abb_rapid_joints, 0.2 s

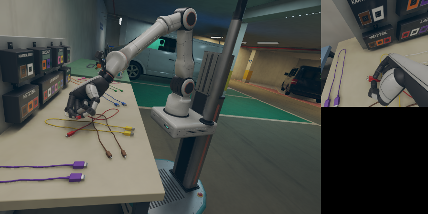R joints -8 9 124 34 15 29, 632 171 909, 17 70 -69, 72 -57 -40, 0, tips 25 50 154, 26 78 157, 10 64 89, -14 62 79, -31 60 72. Torso joints 448. Base. Camera 690 812 1210, -50 -81 -31, -86 47 18
MoveAbsJ [-7.7,9.0,123.7,34.0,15.5,29.0], vmax, fine, tool0;
g_MoveTo 0.0;
Set_thumb [24.8,50.5,154.5];
Set_index [25.9,78.0,157.2];
Set_middle [9.6,64.0,88.6];
Set_ring [-14.2,61.9,78.8];
Set_little [-31.4,59.7,71.8];
Set_torso [448.1];
Set_base [0.0,0.0,0.0];

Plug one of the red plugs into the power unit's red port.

MoveAbsJ [-5.1,11.1,118.2,18.3,25.3,44.3], vmax, fine, tool0;
Set_thumb [26.9,69.0,144.9];
Set_index [29.9,59.4,145.7];
Set_middle [9.6,64.0,88.9];
Set_ring [-14.4,61.5,78.8];
Set_little [-31.0,59.6,71.8];
Set_base [-0.1,-0.1,0.0];
